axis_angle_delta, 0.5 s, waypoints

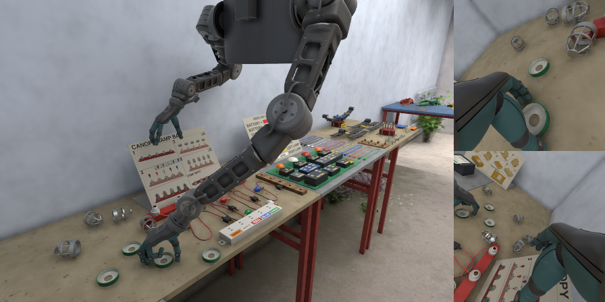R 250 -298 284, 0 0 -100, 100 0 0, 96, tips 15 -12 123, 21 106 124, 4 106 125, -13 107 122. L 480 7 14, 0 0 -100, -76 64 0, 75, tips 15 -1 125, 24 -92 126, 6 -91 125, -10 -40 66. Base. Camera 773 648 588, -63 -71 -32, -74 67 -2

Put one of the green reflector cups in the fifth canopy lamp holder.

right position: 0.0 0.0 0.0
left position: -0.1 0.0 -0.1; rotation: -0.07 1.00 0.00 0.7; gripper: 3.9; thumb: 0.0 -1.7 0.0; index: 0.0 1.4 0.0; middle: 0.0 1.5 0.1; ring: 0.0 0.0 -0.1
